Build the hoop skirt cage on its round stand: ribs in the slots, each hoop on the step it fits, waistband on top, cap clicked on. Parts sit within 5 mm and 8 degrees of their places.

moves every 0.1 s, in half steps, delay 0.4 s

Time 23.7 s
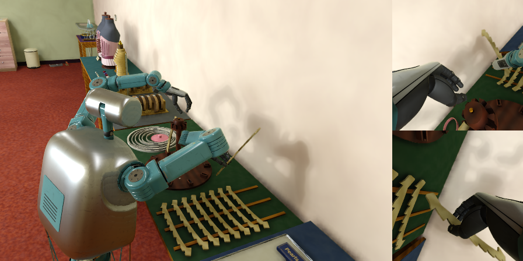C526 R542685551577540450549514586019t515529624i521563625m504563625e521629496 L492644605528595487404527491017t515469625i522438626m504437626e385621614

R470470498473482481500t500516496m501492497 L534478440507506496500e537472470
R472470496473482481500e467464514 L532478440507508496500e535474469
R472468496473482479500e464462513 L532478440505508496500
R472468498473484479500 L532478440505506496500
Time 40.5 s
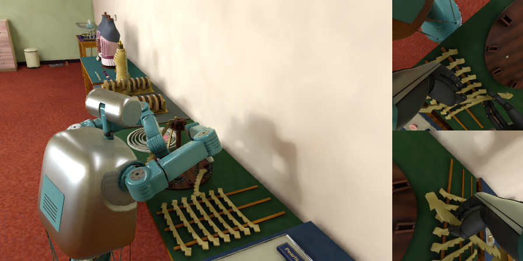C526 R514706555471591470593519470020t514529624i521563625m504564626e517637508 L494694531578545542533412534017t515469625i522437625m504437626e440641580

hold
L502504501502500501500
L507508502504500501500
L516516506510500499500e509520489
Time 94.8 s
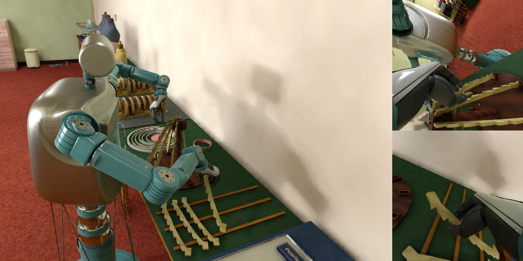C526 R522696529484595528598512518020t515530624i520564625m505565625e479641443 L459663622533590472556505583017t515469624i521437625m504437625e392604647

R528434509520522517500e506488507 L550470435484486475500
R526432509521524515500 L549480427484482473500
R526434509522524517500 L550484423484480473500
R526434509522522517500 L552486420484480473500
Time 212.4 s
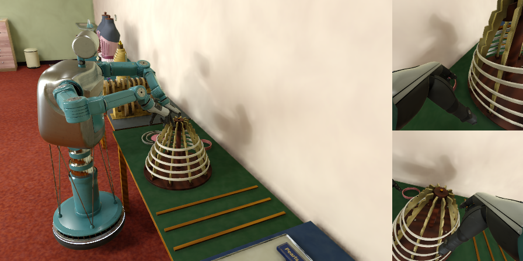C526 R461654591500596529600501498072t515488623i515606624m506543574e389611522 L472693665500594466400500500069t515512623i516399625m506457575e414627743

R471528598 L473524556
R474538595 L473526556e466504539
R478546594502500499500 L472526554
R478552590 L472522554
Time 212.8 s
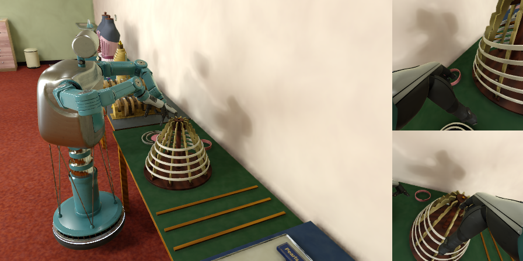C526 R453655612499596529600501498072t515488623i515606624m506543574e400607531 L466698677500594466400500500070t515512623i516399625m506457575e407629753

R480558587e553518582 L471524557
R483564582502500499500 L471524557
R486570579 L473526556
R487574575502498499500 L472526554
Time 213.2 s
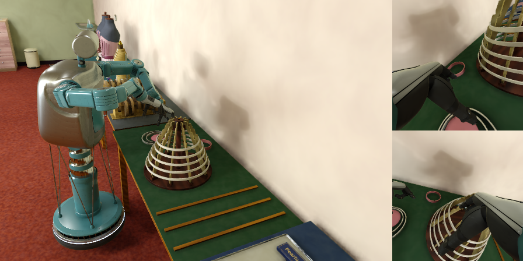C526 R448664632499596529600501498072t515488623i515606624m506543574e414609546 L460704689500594466400500500070t515512623i516399625m506457575e399630762

R487578570504498499500 L472526554
R488582566 L473526556
R491586561 L473526556
R492588559504500499500 L473526556
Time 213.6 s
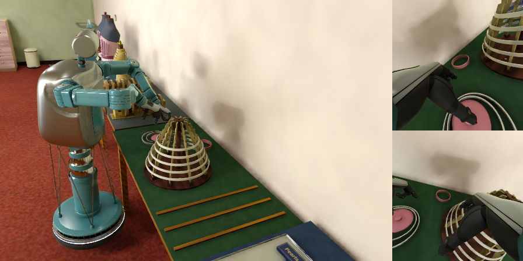C526 R445679650499595530600501499072t515488623i515606624m506543574e423617564 L454709701500594466400500500070t515512623i516399625m506457575e389632769

R493590554 L473524556
R493592548 L472526554
R494594543503500497500 L475528551
R495592539 L477532549
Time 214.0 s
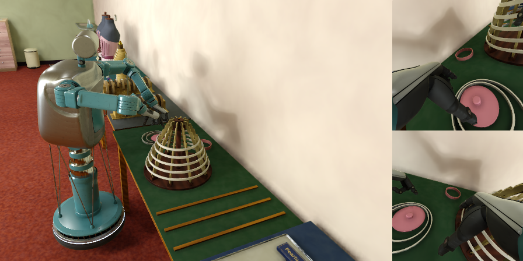C526 R443697664499595532600501499072t515488623i515606624m506543574e425631578 L448715713500594466400500500070t515512623i516399625m506457575e380633774

R496580528502498499500 L483534534
R499562517 L491536517
R500538506502500499500 L497528505
R501520502 L500516500
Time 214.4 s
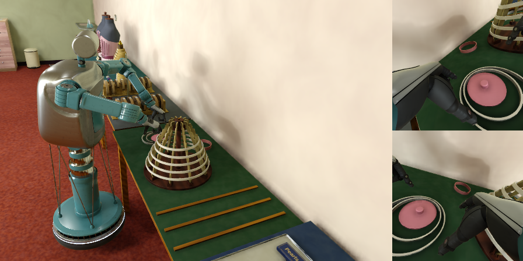C526 R441717673500594533600500499072t515488623i515606624m506543574e422645590 L442721724500594466400500500070t515512623i516399625m506457575e372633777

L500506500
hold
hold
hold
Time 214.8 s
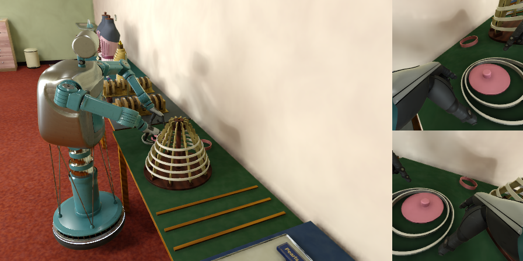C526 R441726676500594534600500500072t515488623i515606624m506543574e420651593 L441726726500594466400500500070t515512623i516399625m506457575e372636777

R500502500 L500504500
R500508500 L501508498
R501518502 L501518496
R501526502 L499526496
R499528504 L499528496e510516493
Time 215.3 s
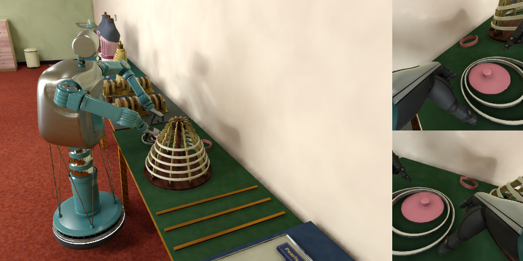C526 R441727676500594534600500500072t515488623i515606624m506543574e420652593 L441727726500594466400500500070t515512623i516399625m506457575e372636776

R500522506e490522507 L500522494
R500514508e489522505 L502514491
R499508511e489518505 L500506487
R500502513e491516505 L500502487
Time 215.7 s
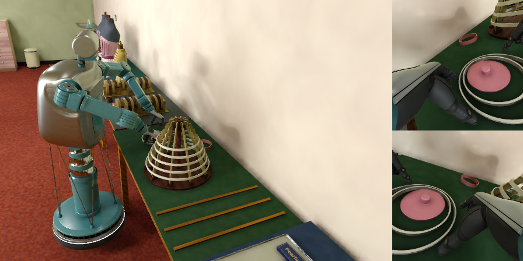C526 R441732676500594534600500500072t515488623i515606624m506543574e418655594 L441732725500594466400500500070t515512623i516399625m506457575e373639775

R501498510e493512504 L499500490
R500496506e496506501 L500496494i500495498
R499490504i501499500 L499490496
R499480504t502502501 L499480496i501495498
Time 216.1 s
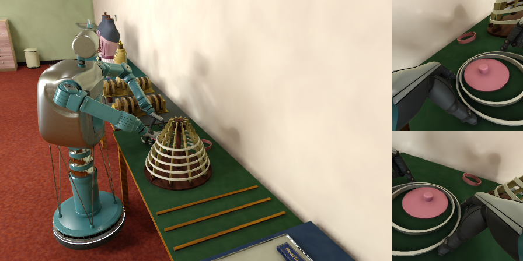C526 R441734678500594534600500500073t515487623i515606623m506543574e416659595 L441734723500594466400500500070t515512623i515398625m506457575e375641774

R501470502i502499501 L499472498i501494498
R501468502t503503501 L501468496
R499468502 L499470498
R499476502t503502501 L500478500t502499500i502498499
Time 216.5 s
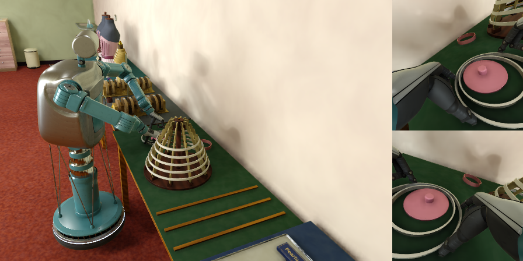C526 R441732679500594534600500500074t513486622i514606623m506543574e416659595 L441732723500594466400500499071t514513623i514397624m506457575e374640775

R500488500 L499488498
R500494500t503502501i501497501 Lt503498501
Lt503498501i501499500
Li501499500
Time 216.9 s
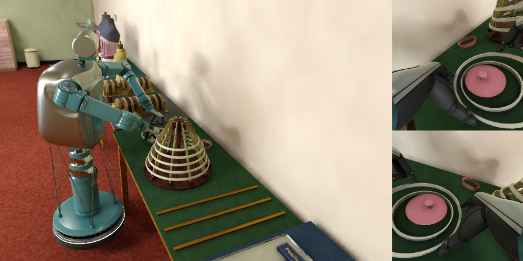C526 R441725679500594534600500500073t515487623i515607623m506543574e418655594 L441726723500594466400500500073t514513622i515392623m506457575e373636776

R501500502t503503501
L502498499t504497500i501501500
Rt503503501i501497501
Lt503497500i500502501
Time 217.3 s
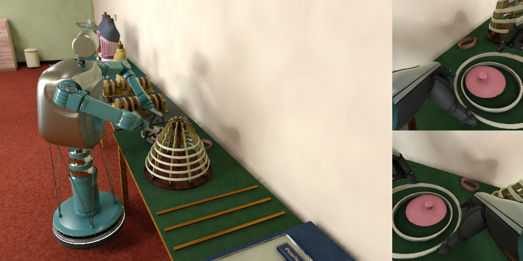C526 R441725679500594534600500500073t515487623i516606623m506543574e418655594 L441725722500594466400500500073t514513623i516392623m506457575e373636776

Lt504495501i500503501
R500496500i501496501 L503496495t506497501i500504502
R503488497t502503501i501495501 L504490493t504497501
R510470485i501493502 L511470480t504497501i500504502
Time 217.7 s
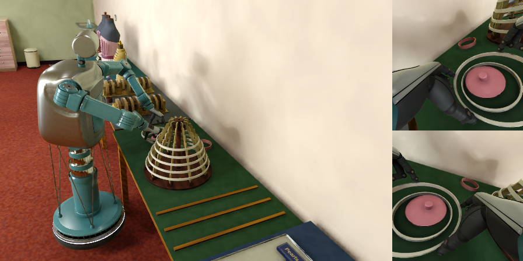C526 R441725679500594534600500500072t515488623i516606623m506543574e418655594 L441725722500594466400500500072t515511622i516391622m506457575e373636776

R516448470i501492502 L519446465t504497501
R523428458i501491503 L527428450i500504502
R527418450t502504501i501490503 L529418443e531470491
R528414448i501489503 L531414441e533468490
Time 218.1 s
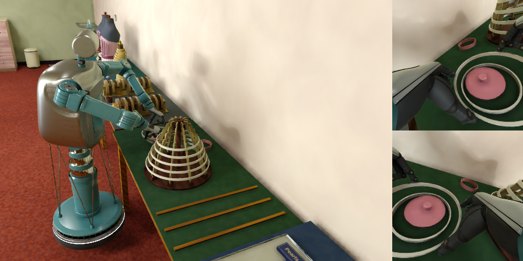C526 R442722677500594534600500500072t515487623i516605623m506543574e419653592 L442722721500594466400500500071t515511622i515393623m506457575e374635776

R528412446i501488503 L531412441e534470488
R525412445t502506502i502488503 L530412439i501502501e541470482
R525412445 L529412437e544466479
R525412445i502489502 L527412436
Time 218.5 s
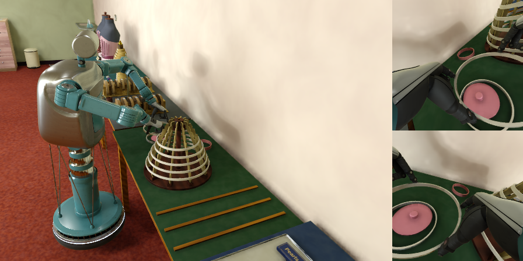C526 R448706667501594534600500500072t515486622i515603624m506543574e423642580 L448706711500594466400500500071t515511622i515395624m506457575e379629775

R523414443t502507501 L527412436
R523414443 L526414434
R522416441i503491502 L526414434
R522416439 L526416432e546454459
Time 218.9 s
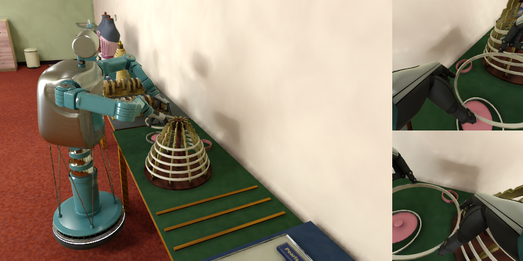C526 R454688654501594534600500499071t515486622i515599625m506543574e423629566 L454688698499594466400500500070t515511622i515395624m506457575e387622771

R521416437t504504501 L525416428t506497501i501501501e548448450
R521418437t504502500 L526418426
R521420437t505502500 L526420426
R523422435 L525422424
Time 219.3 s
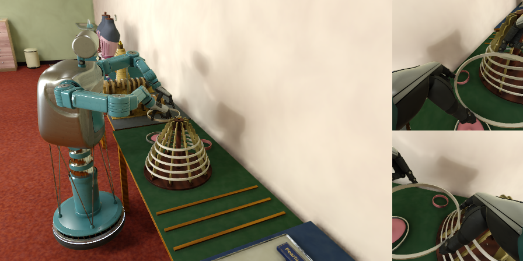C526 R459670641500594534600500499066t514490623i515599625m506543574e418618553 L459670685499594466400499500070t514511622i515395624m506457575e396614764

R523424431 L526424419
R524430426t505502501 L527428415t507497500i501500500e538458424
R525436422 L528436410t508497500e534456417
R528450419t505502501 L531448407
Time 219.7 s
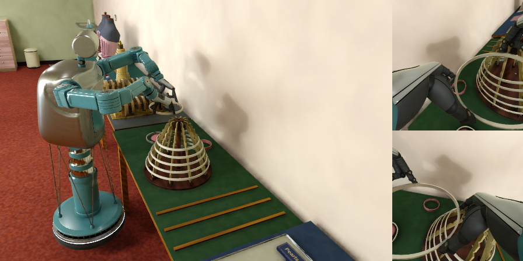C526 R464653626500594534600500499066t514490622i516598625m506543574e411611542 L464654671499594466400499500070t514512622i515396624m506457575e405605752

R531464416t505503501 L534464404t509497501i502499500
R534490417 L537490406
R536522423t505502500e479514477 L538522410i501499500
R536554437t505503500 L538552422
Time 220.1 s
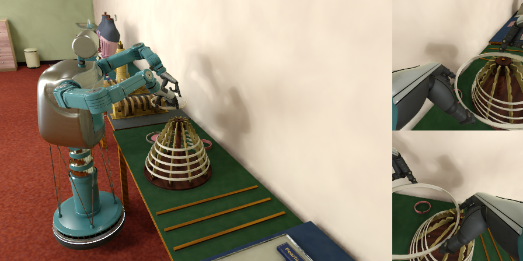C526 R470640609500594534600500500066t515489623i515598626m506543574e403608534 L470641653499594467400499501070t514511622i515395624m506457575e413597736

R534576452 L534574440
R528588469t507502500 L529586458e517542453
R522590483 L525588472
R515580494t506502500 L517578480t507497500
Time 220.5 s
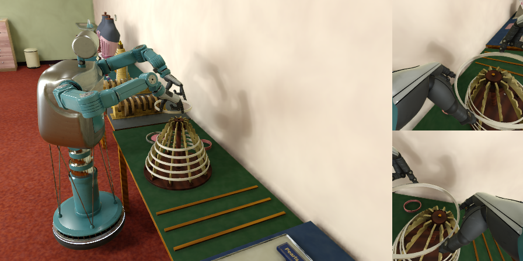C526 R478644592500594534600500500066t515490623i515598626m506543574e399611528 L478644636499594467400499501071t514511622i516394624m506457575e419600718

R506568500 L509568487
R502556506 L504556493i500501500
R498548507t504502501 L500546494i500502501
R498540507 L500540494
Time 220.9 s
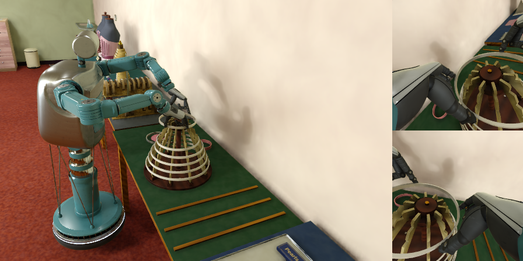C526 R483662586500594534600500500066t516490622i516598626m506543574e399619527 L483662630499594467400499501070t514511622i516394623m506457575e423609711

R498536507 L500536494t507498501e502514491
R498530507t503503500 L500530494
R498524507 L500522494
R498518507 L498516494
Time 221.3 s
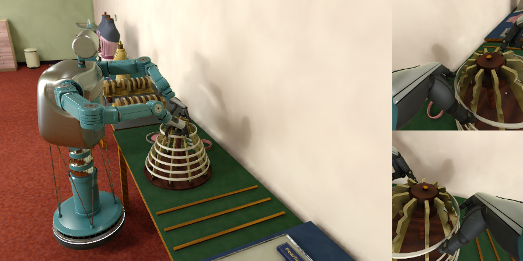C526 R484672586500594534600500500066t516489622i516598626m506543574e399623528 L484672630499594466400499501070t514510622i515394624m506457575e424615710

R498512509 L501510496i500502501
Ri501492502
hold
hold
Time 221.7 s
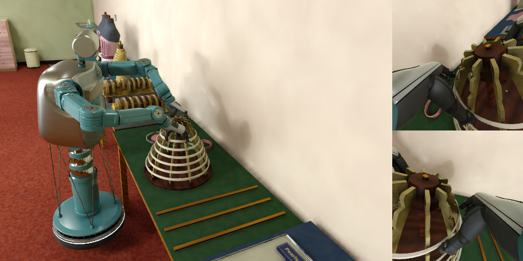C526 R484677586501594534600500500065t515490622i516598626m506543574e399625528 L484677630499594466400500501070t514511622i515394624m506457575e424617709

hold
R497504505i502493501
R497502503 L499502498
R497500497i502494501 L500500506t506497500i501501500
R497496488 L500496515i501500500
R493482477i501495501 L500492527t504498500
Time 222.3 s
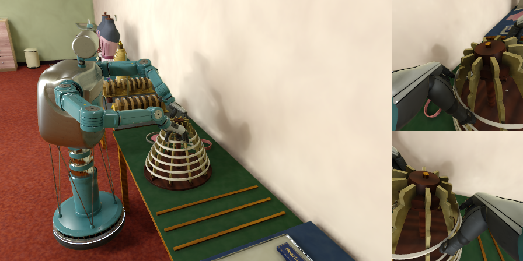C526 R484677586501594534600499500065t515491622i515598626m506543574e399625528 L484678630499594466400500501070t514511622i515395624m506457575e424617709

R484466467t500499501 L495488541t502499500i500496498
R468448470501500502500t497497501i499507499 L488496551t497503501
R450434479t496497501i498512498 L483506557t496504501e489490555
R441424499501502502500t497498500i498511497 L478516561t496503501
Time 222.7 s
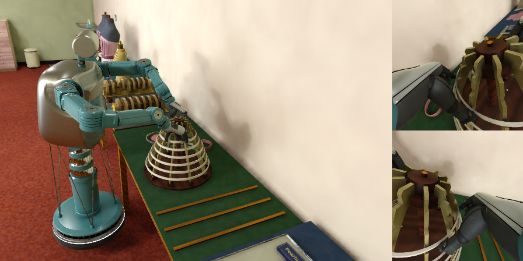C526 R483677584500594534600500500062t519492622i517594627m506543574e397625526 L483677632499594466400500501066t519508622i516399625m506457575e424617713

R439424518i499506498 L476518561t498501500
R445434545e488470495 L474522562
R453444566501500504500 L474522562
R460462585 L472524560
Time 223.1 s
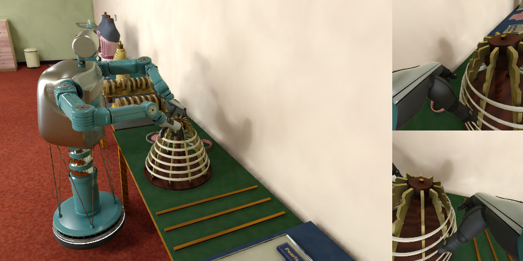C526 R475665578500594535600500500069t516488623i516602625m506543574e389620521 L481677643500594466400500500069t517512623i516399625m506457575e421615725

R466478596 L471524558499498502500e475508555
R474494602 L473526556e473506552
R479506604 L473528556e472510548
R482520603 L471530557e470514548
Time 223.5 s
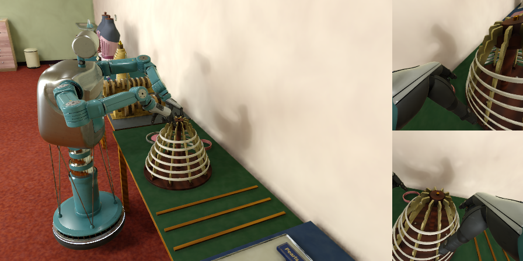C526 R464651589499594535600501499071t515488623i515604624m506543574e389615521 L475682657500594466400500500069t515512623i516399625m506457575e417617738

R484528603500500500500 L471528557e467514549
R485538598 L470530555e466514548
R486544596 L470530553
R487552591 L470532553
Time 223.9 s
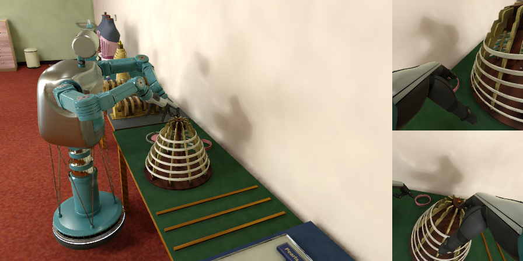C526 R458651611499594535600502499071t515488623i515605624m506543574e401612531 L469687669500594465400499499069t515512623i516399625m506457575e411620748

R489556589 L472530552
R487562585 L470534553
R487566583499500498500 L470534553
R485572577 L472534552
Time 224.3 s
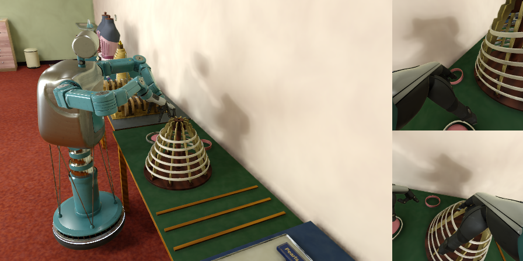C526 R455659632499594535600502499071t515488623i515605624m506543574e414614546 L462694680500594465400499499069t515512623i516399625m506457575e403623758

R486576573 L472536552e460510528
R485580569 L472536552e460508526
R484582567501498498500 L473536552e461510524
R485586563 L476538553
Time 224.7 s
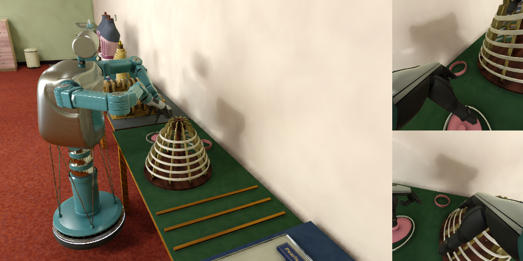C526 R452673650499594534600502499071t515488623i515605624m506543574e422622563 L456701692500594465400499499069t515512623i516399625m506457575e394627766

R486588558 L476538553500502500500
R482590553 L478538552
R481590549 L480538552
R483590547499500498500 L482540551502500499500
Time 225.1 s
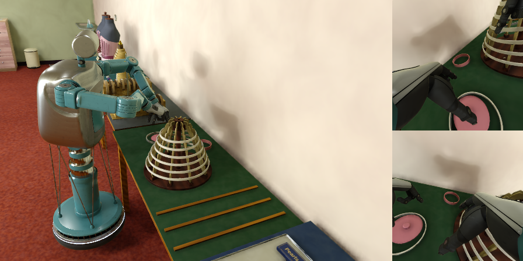C526 R449690665499594534600501499071t515488623i515605624m506543574e425633578 L450709703499594465400499499069t515512623i516399625m506457575e386629771

R485588542 L484540546
R488578531 L489542533
R492562517e474554518 L495540518
R498538507e478548504 L498530507
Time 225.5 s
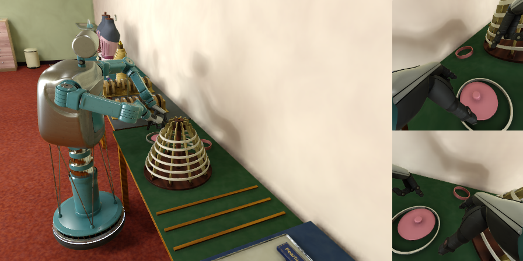C526 R446710676499594535600501500071t515488623i515605624m506543574e422646591 L445717714499594465400499500069t515512623i516399625m506457575e378632775

R501520502e485530498 L500516500
Re493512498
L500502500
hold
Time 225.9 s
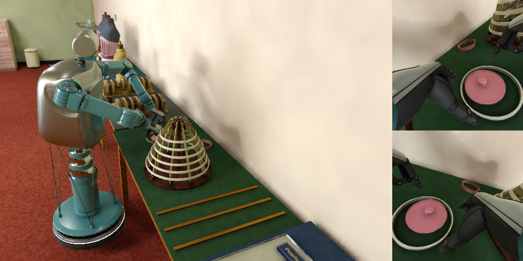C526 R443725682500594534600500500071t515488623i515605624m506543574e417657596 L443725721499594466400499500069t515512623i516399625m506457575e377636775

hold
hold
R500504500 L500502500
R500508500e491516498 L502508499
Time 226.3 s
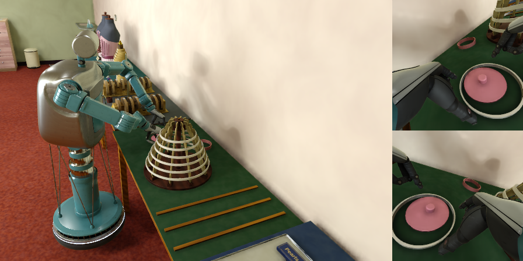C526 R444727682500594534600500500071t515488623i515605624m506543574e416659596 L443727720500594466400499500069t515512623i516399625m506457575e377636775

R499518502e483528499 L501518498
R499528504e482530503 L501526496
R500528506e488518508 L499528496
R500522506e493506510 L500522494
R500514508 L499514490
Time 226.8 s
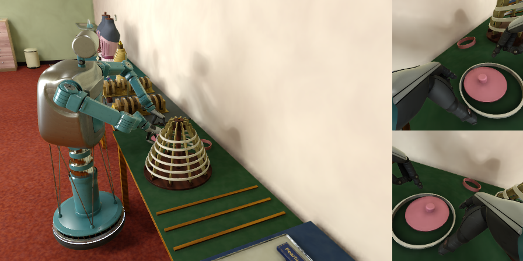C526 R443728682500594534600500500071t515488623i515605624m506543574e414662596 L444728720500594466400500500069t515512623i516399625m506457575e378638774

R499508511 L500506487
R500502513 L501502489
R501498510 L502498491i500495498
R500494506 L500496492i500494498
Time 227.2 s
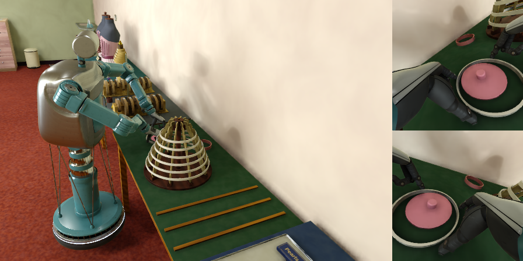C526 R444733683500594534600500500071t515488623i515605624m506543574e412664598 L444733719500594466400500500069t515512623i516399625m506457575e379641773

R499490504i501501500 L498490494
R499480504500498500500t502501501e500504494 L499480496i501495498
R499472502e499506490 L499472498
R500468500e502500491 L499470498
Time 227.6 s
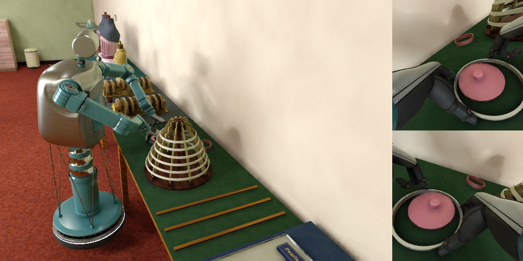C526 R444734685500594534600500499073t514487622i514605624m506543574e412664600 L444733717500594466400499499070t515512623i515398625m506457575e379642772

R501468502t502502501i501498501e502500491 L499470498t503499501
R501478502e498502494 L500478500
R501488502t503503501e497504497 L500488500t503498501i501498500
Ri501498501e498502499
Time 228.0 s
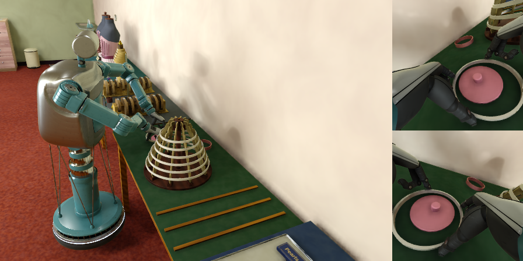C526 R443729686500594534600500500074t514486622i515607623m506543574e412665599 L443729717500594466400500500073t514513622i515394623m506457575e378638773

R498500501 L499500498t503497501
Ri501497501
Li501501501
Li500502501
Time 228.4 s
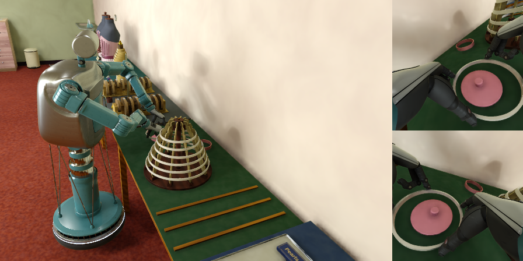C526 R444725686500594534600500500073t515487623i515607623m506543574e412665598 L444725717500594466400500500073t514513623i515393623m506457575e378636774

hold
Rt502503501 Li500502501
Li500502501
R500496500i501497502 L501498496i500503501
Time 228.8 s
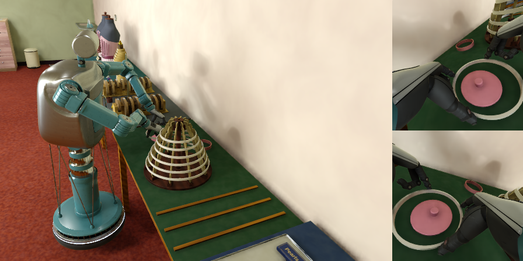C526 R444725686500594534600500500073t515487623i515607623m506543574e412665598 L443725717500594466400500500073t515512623i516392623m506457575e378636774

R499490496 L500490494
R500472487 L502472485t504497501
R503446474t502504500i501496501 L504446470e509472502
R507424460 L506424457e511464501
R509410452 L509412447t504495501e514464498
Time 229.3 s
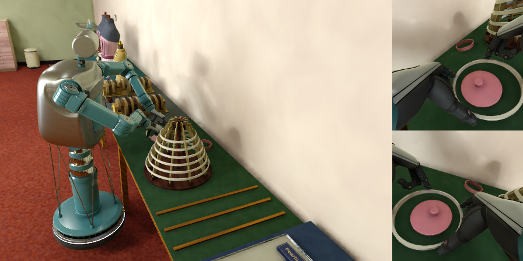C526 R444724685500594534600500500073t515487623i515606624m506543574e412665597 L444724717500594466400500500073t515513622i515394624m506457575e378636774

R509404447t504505501 L512406442e519466494
R511406445t504505501 L513406438t503494501e530466487
R514408442t503505501i501499500 L516408435e537464483
R515410439t502504501 L518408432e543460477
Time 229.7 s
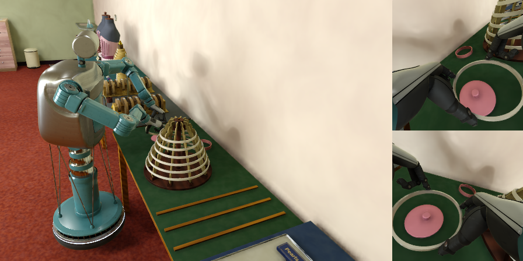C526 R445709677500594534600500500071t515488622i515604624m506543574e417658588 L445710709500594466400500500073t516514622i515395624m506457575e380629774

R517412437 L519410430t505496501
R520414434 L522414427t504496501i501501501
R523418431 L524418424t504496501
R525420428t502505501i502499501 L527420421
